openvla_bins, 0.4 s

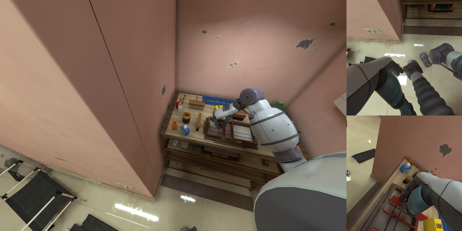R 297 60 771, 18 64 75, -96 -7 29, 0, tips 22 48 152, 33 67 154, 9 66 154. L -126 646 500, 32 95 0, 25 -8 -96, 119, tips 21 14 152, 30 -130 154, 6 -130 154. Base. Camera 1476, 0 -66 -75

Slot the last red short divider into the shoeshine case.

128 131 132 127 124 124 0 128 128 128 128 128 128 128 128 128 128 128 128 128 128 128 255 128 128 128 128 128 128 128 128 128 128 128 128
